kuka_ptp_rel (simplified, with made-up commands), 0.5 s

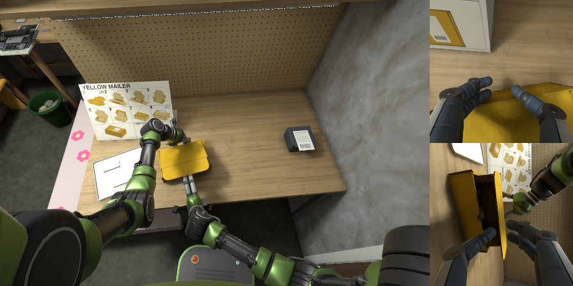R joints -64 -8 89 -31 -56 55, 411 136 144, 91 35 -21, 20 7 98, 17, tips 0 -18 146, 12 17 147, -12 16 147. L joints 8 17 63 44 -70 70, 633 221 72, 31 3 -95, 11 -99 0, 31, tips 0 25 145, 12 -23 147, -12 -23 146. Torso joints 784. Base. Camera 101 6 974, 51 4 -86, 7 -100 0

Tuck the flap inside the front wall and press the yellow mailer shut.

R: PTP_REL {A1 4.33, A2 4.51, A3 -1.71, A4 9.28, A5 -5.82, A6 -9.29}
R: GRIP(36.1)
R: SET_thumb({thumb_x 0.0, thumb_y -5.9, thumb_z 0.0})
R: SET_index({index_x 0.0, index_y 6.1, index_z 0.1})
R: SET_middle({middle_x 0.0, middle_y 6.2, middle_z 0.1})
L: PTP_REL {A1 0.23, A2 0.44, A3 -0.62, A4 0.09, A5 -0.39, A6 -0.59}
L: GRIP(29.9)
L: SET_thumb({thumb_x 0.0, thumb_y -1.1, thumb_z 0.1})
